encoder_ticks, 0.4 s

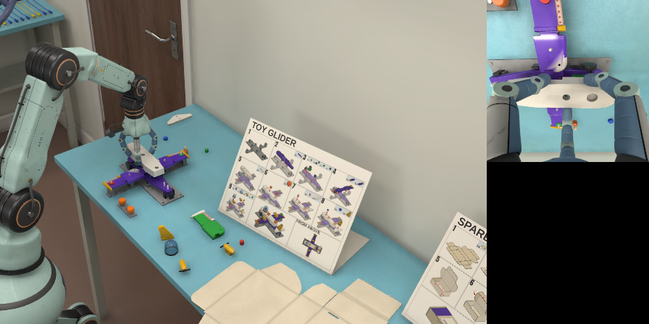R joints -20 14 105 -5 51 -36, 419 151 87, 0 0 -100, 52 86 0, 61, tips 0 -37 146, 31 17 146, -38 20 147. Torso joints 157. Base. Camera -409 -1443 1300, 51 64 -57, 79 -62 0
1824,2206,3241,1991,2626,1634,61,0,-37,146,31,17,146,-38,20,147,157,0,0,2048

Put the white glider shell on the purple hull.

1813,2203,3268,1963,2584,1670,46,0,-33,145,26,15,145,-26,15,144,157,0,0,2048
